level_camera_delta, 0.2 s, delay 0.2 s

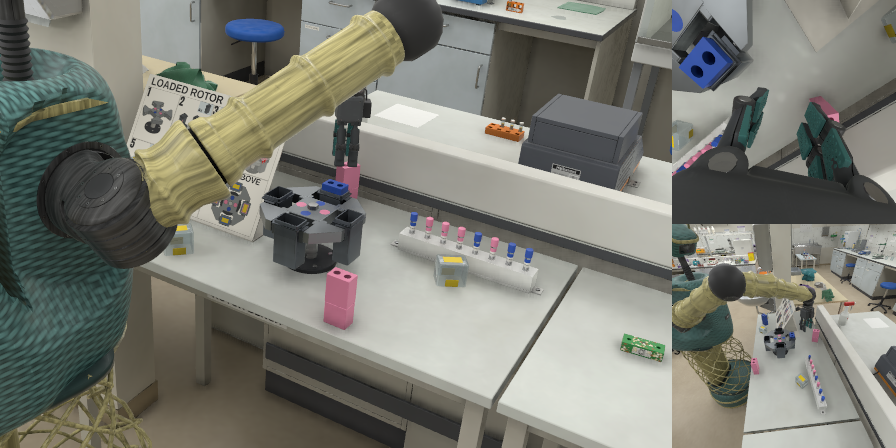R 72 704 1692, 0 100 0, -7 0 100, 50. Base. Camera 881, 3 46 89, 100 -7 0

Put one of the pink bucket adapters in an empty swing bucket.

R508516554501466500500 B500500500
